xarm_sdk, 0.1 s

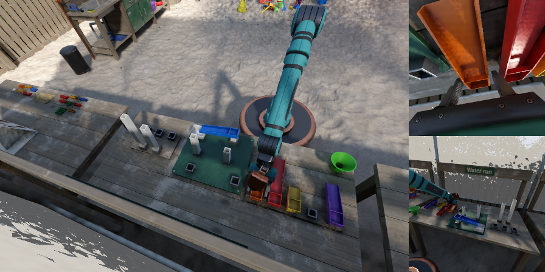R 777 -3 53, 64 3 -77, -6 100 0, 66. Camera 1101 -25 893, -50 -31 -81, -40 91 -11
arm.set_servo_cartesian([776.9, -2.9, 53.5, -180.0, 39.6, -176.8])
arm.set_gripper_position(508)

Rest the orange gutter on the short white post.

arm.set_servo_cartesian([787.9, -2.7, 41.1, -179.9, 39.7, -176.8])
